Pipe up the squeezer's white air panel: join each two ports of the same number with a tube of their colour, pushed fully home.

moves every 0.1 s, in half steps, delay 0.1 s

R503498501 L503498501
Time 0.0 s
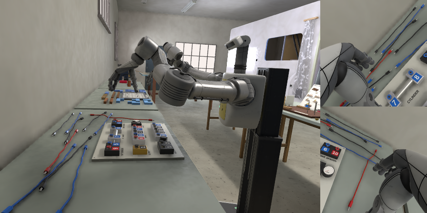C511 R497531604500600500401500515104t509490633i525612635m507613635r489613631e551507678 L458530509500600500599500485104t509510633i525388635m506387635r489387631e516517430

hold
R502500499
Re498500501 L502500499e500500500
Re498496501 Le500496500
Re499494503 Le499494498
Re499492503 Le499494498
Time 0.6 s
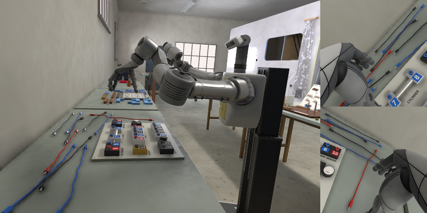C511 R497531604500600500401500515104t509490633i525612635m507613635r489613631e551506679 L458530509500600500599500485104t509510633i525388635m506387635r489387631e516516430

Re502492504 Le499492498
Re502490504 Le501490497
R503500501e500490504 Le501490497
Re500486504 Le501486497
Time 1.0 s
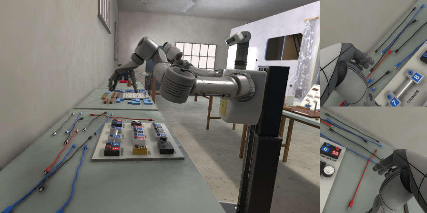C511 R497532604500600500401500515104t509490633i525612635m507613635r489613631e551504679 L458530509500600500599500485104t509510633i525388635m506387635r489387631e516514429

Re502484504 Le502486499
Re501486502 Le503488496
Re500488504 Le504490498
Re499484503 Le504486498
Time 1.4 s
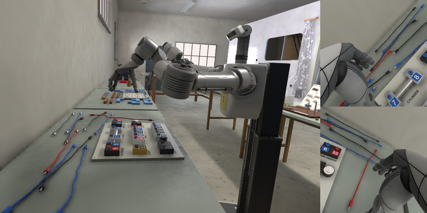C511 R497532604500600500401500515104t509490633i525612635m507613635r489613631e552500680 L458530509500600500599500485104t509510633i525388635m506387635r489387631e517510428

Re502482504 Le504484498
Re502482504 Le504482498
Re502482504 Le504482498
Re501482502 Le504482498
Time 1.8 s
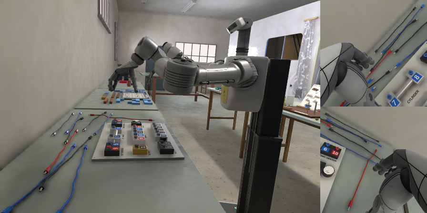C511 R497532604500600500401500515104t509490633i525612635m507613635r489613631e552496681 L458530509500600500599500485104t509510633i525388635m506387635r489387631e518506427

Re501484502 Le504484498
Re501486502 Le503486501
Re503484501 Le503486501
Re503484501 Le504484500
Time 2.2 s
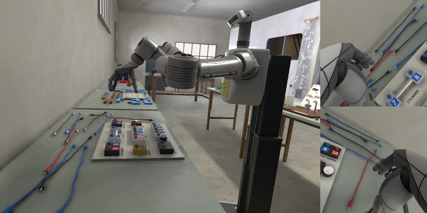C511 R497532604500600500401500515104t509490633i525612635m507613635r489613631e553492682 L458530509500600500599500485104t509510633i525388635m506387635r489387631e519502426

Re503484501 Le504484500
Re502482499 Le504482500
Re502482499 Le504484503
Re502482499 Le504484503
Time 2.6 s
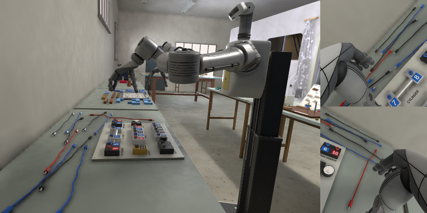C511 R497532604500600500401500515104t509490633i525612635m507613635r489613631e554487682 L458530509500600500599500485104t509510633i525388635m506387635r489387631e521498426

Re502486499 Le504486503
Re502488499 Le504488503
R503496501e502490499 Le502490504
Re502492499 L503496501e501492502
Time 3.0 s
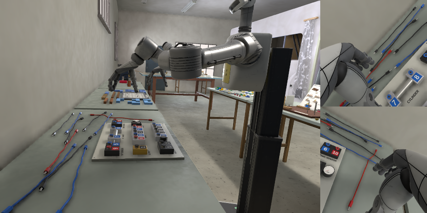C511 R497532604500600500401500515104t509490633i525612635m507613635r489613631e554484682 L458530509500600500599500485104t509510633i525388635m506387635r489387631e522495425

Re499494498 Le499494503
Re499496498 Le499496503
hold
Re499500498 Le499498503
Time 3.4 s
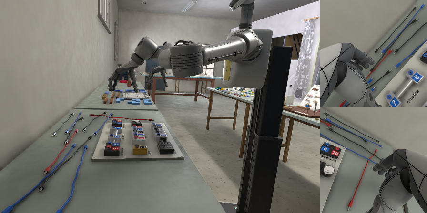C511 R497532604500600500401500515104t509490633i525612635m507613635r489613631e555482682 L458530509500600500599500485104t509510633i525388635m506387635r489387631e522493425

hold
hold
hold
hold
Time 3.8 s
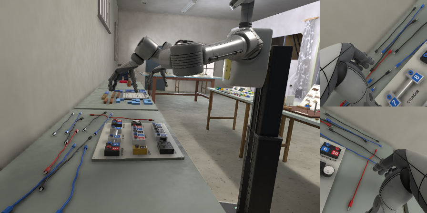C511 R497532604500600500401500515104t509490633i525612635m507613635r489613631e555482682 L458530509500600500599500485104t509510633i525388635m506387635r489387631e523493425

R504498498
R508498498499500498500
R513502498496500496500
R521504496494500492500e504494504
R529506495489500488500e509494504
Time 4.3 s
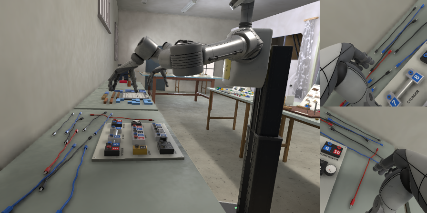C511 R499532604503600498401503515104t509490633i525612635m507613635r489613631e555482682 L458530509500600500599500485104t509510633i525388635m506387635r489387631e523493425

R536508491487502482500e511496508
R544510489483504479500e513494509
R552508487479504477500e517488512
R557504485478506473500e519486515
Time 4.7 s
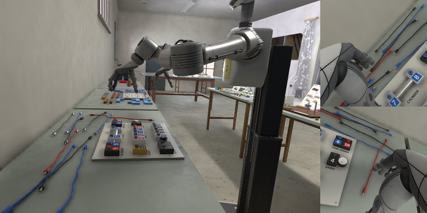C511 R507534601516598487403517515104t509490633i525612635m507613635r489613631e558480684 L458530509500600500599500485104t509510633i525388635m506387635r489387631e523492425

R562498480473508469500e520488512
R565490478469512464500e525486514
R569484476465516462500e531484518
R567474473462520461500e534486519
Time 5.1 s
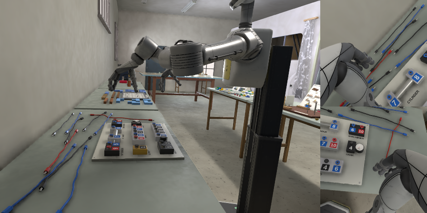C511 R521533596536587466411543516104t509490633i525612635m507613635r489613631e563477688 L458530509500600500599500485104t509510633i525388635m506387635r489387631e522493425

R562462471460526457500e533484517
R553450471459530454500e537482520
R542440472455536451500e541480520
R525430474454544449500e543480519 Le497500504
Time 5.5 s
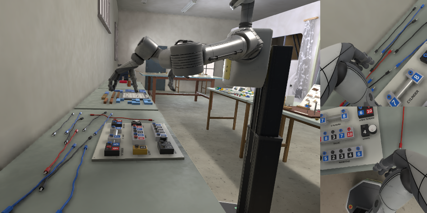C511 R534524588549558435433573515104t509490633i525612635m507613635r489613631e570473692 L458530509500600500599500485104t509510633i525388635m506387635r489387631e523493425

R506422481453550447500e545478518 Le497500504
R486416489452556446500e547476517
R463414503451562444500e551474517
R441418521451568444500e551476512
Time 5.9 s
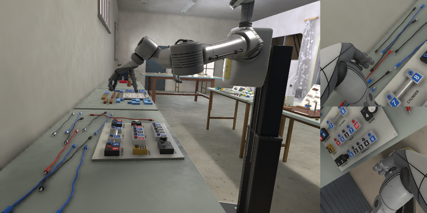C511 R532505584531514406470595504104t509490633i525612635m507613635r489613631e580467696 L458530509500600500599500485104t509510633i525388635m506387635r489387631e523492425

R422426541453572443500e553476511
R407438565455578442500e554470509
R398456590457582441500e556476510
R398474617457586441500e556472505
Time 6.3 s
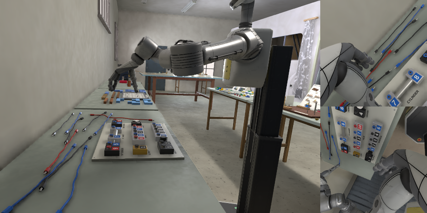C511 R512489594476479405508597477104t509490633i525612635m507613635r489613631e592460698 L458530509500600500599500485104t509510633i525388635m506387635r489387631e522493425

R406494637457586441500e558468504 L504498498
R422514651460586444500e554470500
R443530659464584446500e553472498
R468544658470580450500e549468495
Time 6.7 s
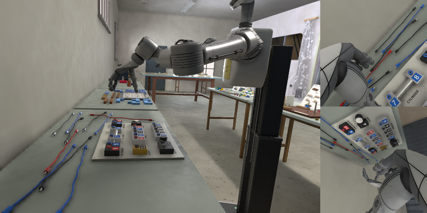C511 R491489626418480447520577440104t509490633i525612635m507613635r489613631e604454699 L458530509500600500599500485104t509510633i525388635m506387635r489387631e523492425

R493556649476574452500e546466493
R517560639479570454500
R538564629484566454500
R558566619482562451500
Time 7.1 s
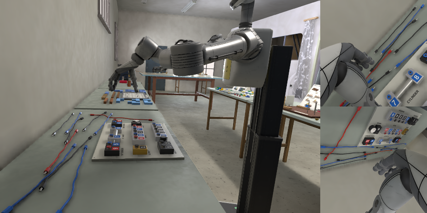C511 R489503660400507498506560420104t509490633i525612635m507613635r489613631e615447697 L458530509500600500599500485104t509510633i525388635m506387635r489387631e523492425

R576562614479562450500
R590558607477562449500
R601550594471560452500e547474483
R613542577465560453500e550482484
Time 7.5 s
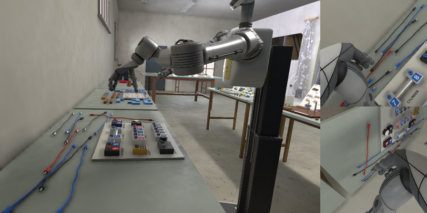C511 R507518686418544536487546412104t509490633i525612635m507613635r489613631e626440694 L458530509500600500599500485104t509510633i525388635m506387635r489387631e523492425

R616530560462560456500e549484482
R616522549461560459500e546482479
R612514531459556463500e546484479
R603504513459552467500e541488479
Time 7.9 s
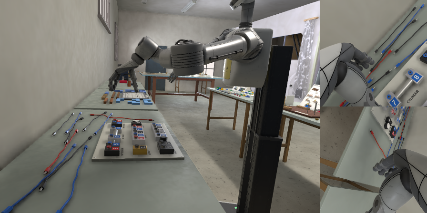C511 R533526699454576546460529413104t509490633i525612635m507613635r489613631e637435689 L458530509500600500599500485104t509510633i525388635m506387635r489387631e523492425

R591498499459546472500
R582496485461542475500
R571492477462538479500
R559488475465532484500
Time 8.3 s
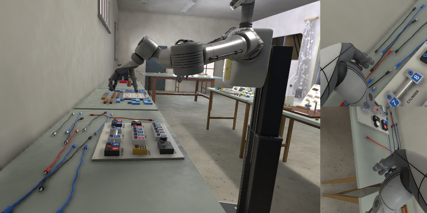C511 R553527697484594531436514424104t509490633i525612635m507613635r489613631e647432684 L458530509500600500599500485104t509510633i525388635m506387635r489387631e522492425

R550484475467526488500
R543484474470522488500
R532486475475518490500
R525488478480514492500
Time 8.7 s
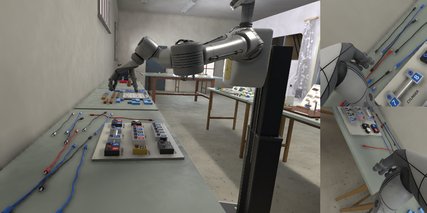C511 R563525691496599510424504435104t509490633i525612635m507613635r489613631e654431680 L458530509500600500599500485104t509510633i525388635m506387635r489387631e522492425

R519490484486510494500
R512492487490506498500
R507494492495502498500
hold
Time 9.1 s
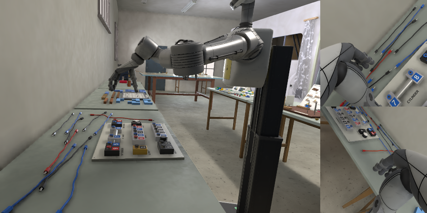C511 R566523688500600500420500440104t509490633i525612635m507613635r489613631e656431678 L458530509500600500599500485104t509510633i525388635m506387635r489387631e522492425

R501498497500500500500
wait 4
R504496498
R504496496
hold
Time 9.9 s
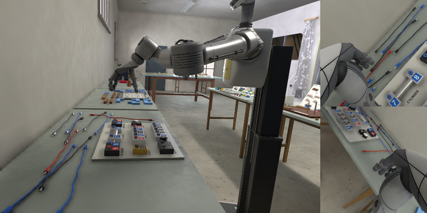C511 R566523688500600500420500440104t509490633i525612635m507613635r489613631e656431678 L458530509500600500599500485104t509510633i525388635m506387635r489387631e522492425

hold
R502498499
hold
Li499500500m500504500
Li497500500m499525496r499517501
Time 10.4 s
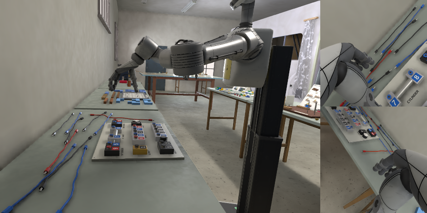C511 R567523687500600500420500440104t509490633i525612635m507613635r489613631e657431678 L458530509500600500599500485104t509510633i525388635m506388635r489387631e522492425

Li494500500m499554477r499546491
Li493500500m500556458r500565460
Lm501534455r501548443
Lm501512473r502520454
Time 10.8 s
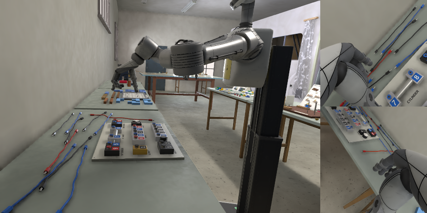C511 R567523687500600500420500440104t509490633i525612635m507613635r489613631e657431678 L458530509500600500599500485076t509510633i518388634m505447603r488448606e522492425

Lm501503490
Lm500501494r500500494
L501498497t500497501i499501501
L483500493509502500500t501494501i499505501
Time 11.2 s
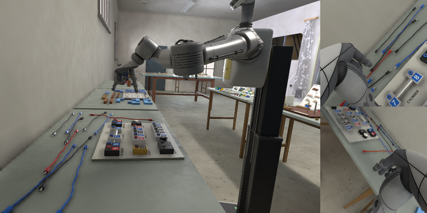C511 R567523687500600500420500440104t509490633i525612635m507613635r489613631e657431678 L458530509500600500599500485073t509510633i517389635m507453582r489457572e522492425

L461502486519504497500t502491501i500508501
L443520480531506495500t502490500i500509500
L429548475538506494500t501491500i500510500
L425580475539504494500t502491498i500510497
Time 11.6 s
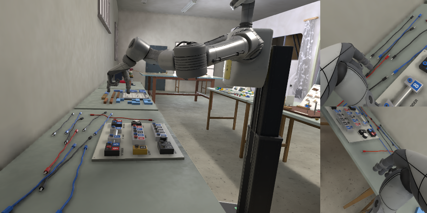C511 R567523688500600500420500440104t509490633i525612635m507613635r489613631e657431678 L449533508504599516598499482056t510499634i516400636m506453581r489457572e525494423

L424604478540502495500t502491495i500510494
L427618481540500495500t502490492i500510491
L433622482536498495500t502490490i500509491
L436620485532494497500t502490493i500509494
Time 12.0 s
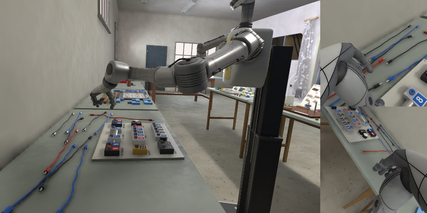C511 R566523687500600500420500440104t509490633i525612635m507613635r489613631e657431678 L432555505510590543598499479036t513486628i516414628m506453581r489457572e527506427

L436612490529492499500t502490496i501510497
L439598495521486498500i501510500
L445584498513480500500i501505500
L461572502505480502500t501497500i501504500
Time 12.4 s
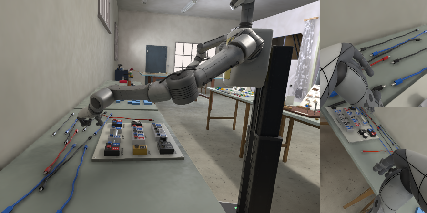C511 R566523687500600500420500440104t509490633i525612635m507613635r489613631e657431678 L419578504509579560599499486020t515475622i517426624m506453581r489457572e522517441

L478564505501486502500t500497500
L488550504501492502500t501497500
L496538502t500499500
L500522500498498501500t501493498i501508497m500500498r500500498
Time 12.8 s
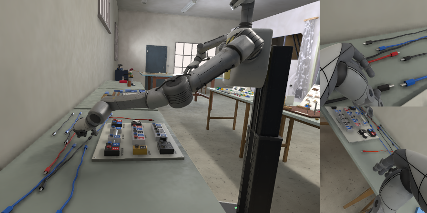C511 R567523687500600500420500440104t509490633i525612635m507613635r489613631e657431678 L414590505504578563600500494015t516472622i518428624m506453581r489457572e519523454

Lt500498500i499501500m500500499r500500499
Lt500496499i500503499
Lt500501501i499497501m500500501
hold
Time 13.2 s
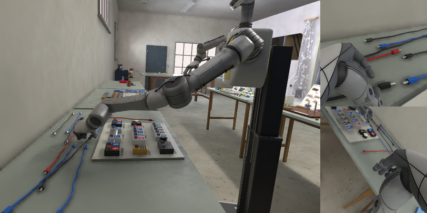C511 R567523687500600500420500440104t509490633i525612635m507613635r489613631e657431678 L413593505503578562600500495010t517468621i518432623m507453579r489457571e519524456

hold
hold
L504496496
hold
hold
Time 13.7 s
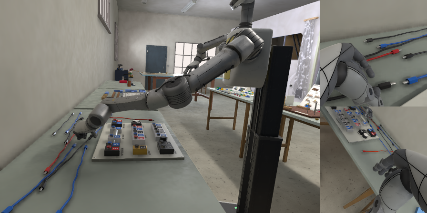C511 R567523688500600500420500440104t509490633i525612635m507613635r489613631e657431678 L413592505503578562600500495011t516469622i518430623m507453580r489457571e519524456

hold
L504506500
L505514502
L505518502
